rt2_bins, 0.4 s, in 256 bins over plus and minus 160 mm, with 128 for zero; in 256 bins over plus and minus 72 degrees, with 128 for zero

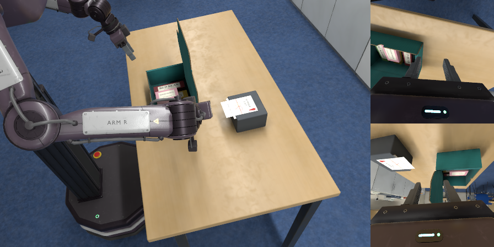R 475 -228 177, 22 70 -68, -98 17 -14, 51. L 289 175 142, 31 -10 -94, -8 99 -13, 50. Base. Camera 401 -830 860, 3 63 -78, 98 -19 -11

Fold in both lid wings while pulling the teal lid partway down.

0 128 128 128 128 128 128 136 178 140 139 146 83 72 139 128 128 128
